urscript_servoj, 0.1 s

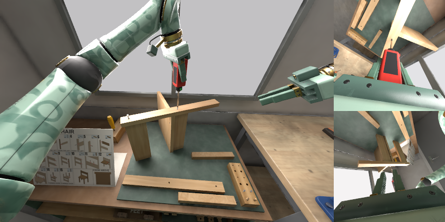R joints 84 49 -49 88 -95 102 116, 516 -192 468, 10 77 -63, -97 21 10, 20. L joints 107 18 -66 65 -137 128 136, 578 92 495, 21 -22 -95, 74 67 0, 42. Torso joints 367. Base. Head 16 37. Camera 138 23 649, 77 22 -59, 27 -96 0
servoj([1.4719, 0.8623, -0.8603, 1.5393, -1.6566, 1.7722, 2.0208]) # right
rq_move(208) # right
servoj([1.8754, 0.3071, -1.1542, 1.1348, -2.3912, 2.2270, 2.3705]) # left
rq_move(158) # left
set_torso([0.367])
set_base([0.000, 0.000, 0.0000])
set_head([0.2735, 0.6379])

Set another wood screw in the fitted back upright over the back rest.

servoj([1.4755, 0.8578, -0.8633, 1.5308, -1.6583, 1.7749, 2.0169]) # right
servoj([1.8583, 0.3007, -1.1621, 1.1222, -2.3873, 2.2219, 2.3582]) # left
rq_move(181) # left
set_base([0.000, 0.000, -0.0003])
